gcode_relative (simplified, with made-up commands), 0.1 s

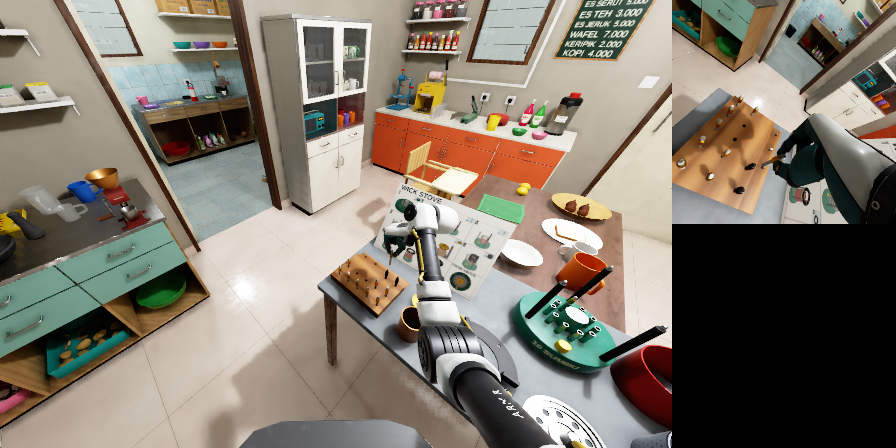R 612 -202 165, 1 0 -100, 75 66 0, 1, tips 15 34 124, 16 55 126, 6 45 63, -10 43 56, -22 42 51. Base. Head -1 39. Camera 82 -4 727, 77 -1 -64, -1 -100 0

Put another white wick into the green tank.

G91 G1 X-3.2 Y-23.7 Z3.0 A0.1 B0.1 C-2.9 S0.1
